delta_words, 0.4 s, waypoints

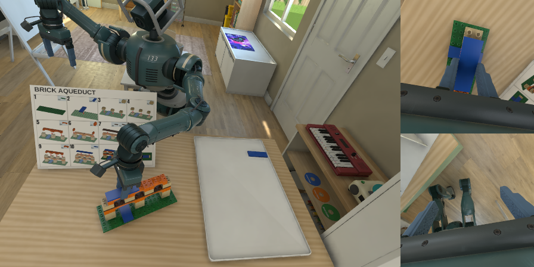R -490 452 858, 0 100 0, -90 0 43, 110. L -137 603 378, -16 98 -10, -51 0 86, 31. Base. Camera 1526, 11 66 74, 99 -17 0

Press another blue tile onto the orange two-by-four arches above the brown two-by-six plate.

R up 1 near 1 tipaway 0 L right 0 tipaway 1 tipright 1 open 12 B500500500
